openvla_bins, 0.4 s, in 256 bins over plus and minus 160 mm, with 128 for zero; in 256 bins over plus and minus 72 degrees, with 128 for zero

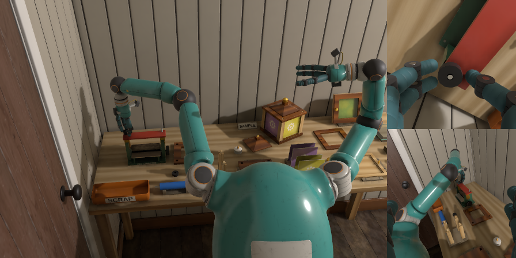R 374 -183 1248, -95 5 30, 25 -43 87, 126, tips 0 -75 146, 12 74 147, -12 74 147. L -303 8 1616, 3 81 59, 57 47 -67, 33, tips 0 26 145, 12 -24 147, -12 -24 147. Base. Camera 1878, -3 -81 -58

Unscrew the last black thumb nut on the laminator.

128 128 128 128 128 128 255 128 128 128 128 128 128 128 128 128 127 128 128 130 201 181 66 128 128 128 128 128 128 128 128 128 128 128 128
